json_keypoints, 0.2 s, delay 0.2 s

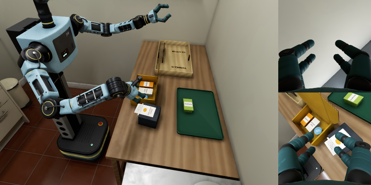R 595 -196 1073, 31 65 -69, 71 -65 -28, 44, tips 19 -30 131, 19 30 131, -19 30 131, -19 -30 131. L 693 375 1314, 91 0 42, -36 49 79, 43, tips 19 30 131, 19 -29 131, -19 -29 131, -19 29 131. Base. Camera 708 -824 1679, -12 72 -69, 98 17 0
{"right": {"points": [557.6, -273.5, 1155.9, 572.7, -175.2, 1081.5, 617.9, -216.4, 1063.5], "thumb": [18.8, -30.2, 130.9], "index": [18.6, 29.8, 131.2], "middle": [-18.6, 30.3, 130.7], "ring": [-18.6, -29.9, 131.1]}, "left": {"points": [583.6, 374.0, 1264.0, 681.3, 389.9, 1338.8, 704.2, 359.1, 1289.1], "thumb": [18.6, 29.7, 130.6], "index": [18.6, -29.3, 131.2], "middle": [-18.6, -29.3, 131.2], "ring": [-18.6, 29.3, 131.2]}, "base": [0.0, 0.0, 0.000]}

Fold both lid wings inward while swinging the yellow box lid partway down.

{"right": {"points": [619.3, -211.6, 1173.5, 636.0, -127.8, 1083.5, 688.3, -164.4, 1081.7], "thumb": [18.8, -30.0, 131.6], "index": [18.6, 30.1, 131.2], "middle": [-18.6, 30.0, 131.2], "ring": [-18.6, -30.1, 131.3]}, "left": {"points": [628.0, 367.0, 1254.6, 743.1, 408.6, 1275.8, 750.7, 347.8, 1256.7], "thumb": [18.6, 30.0, 130.3], "index": [18.6, -30.4, 131.4], "middle": [-18.6, -30.4, 131.4], "ring": [-18.6, 30.4, 131.4]}}
